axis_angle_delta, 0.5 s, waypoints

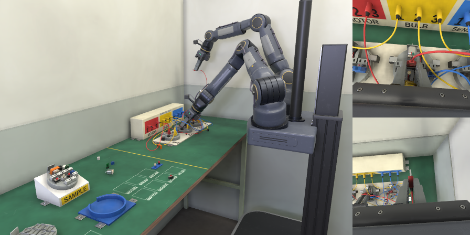R 620 -271 350, 45 0 -89, 0 -100 0, 9. L 565 16 50, 63 0 -77, -1 -100 0, 19. Base. Camera -167 1399 483, 48 -84 -24, -87 -49 -1

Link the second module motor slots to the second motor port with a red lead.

right position: 0.0 1.4 -0.8; gripper: 0.0
left position: -0.8 0.0 0.9; rotation: 0.14 -0.94 -0.33 0.3; gripper: 3.0
base: 0.0 0.0 0.0
